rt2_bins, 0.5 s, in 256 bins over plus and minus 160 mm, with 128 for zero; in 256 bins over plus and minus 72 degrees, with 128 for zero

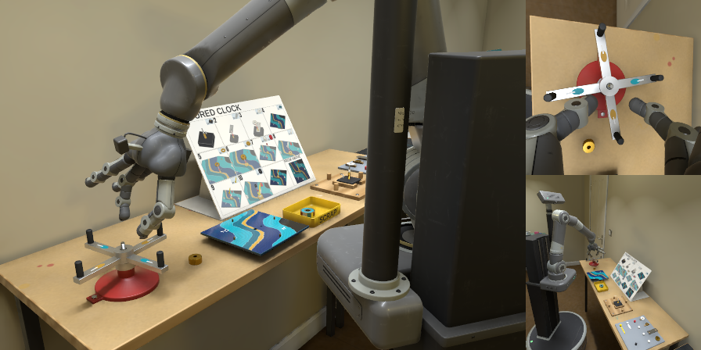R 225 506 993, 2 43 -90, 83 49 25, 42, tips 0 -33 176, 30 125 157, 0 32 178, -30 121 160. Base. Camera -596 473 1315, 92 -24 -30, -26 -97 -2

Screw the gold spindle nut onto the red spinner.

0 137 103 133 103 105 216 184 128 128 128 128 128 128 128 128 128 128 128 128 128 128 128
